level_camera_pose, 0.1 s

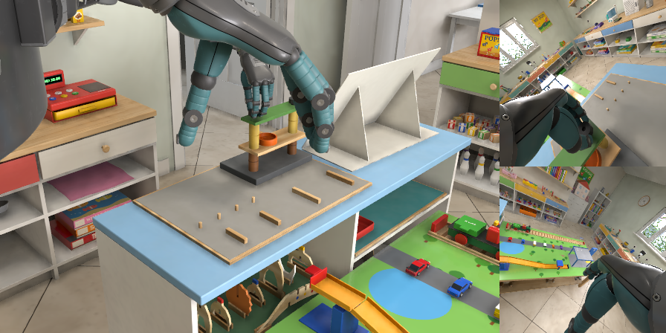R 3 197 469, 0 100 0, 100 0 7, 96, tips 15 -12 123, 21 106 124, 4 106 125, -13 107 122. L 14 487 1303, 0 100 0, -42 0 91, 22, tips 16 -28 124, 24 -65 125, 6 -65 125, -10 -42 58. Base. Camera 682, 0 44 90, 100 -1 0
R501549367500600500600500507096t500500500i500500500m500500500r500500500 L504622576500600500458500591022t500500500i500500500m500500500r500500500 B500500500

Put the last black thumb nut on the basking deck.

L504622576499600500504500600007t499488497i499507498m500506498r500499499
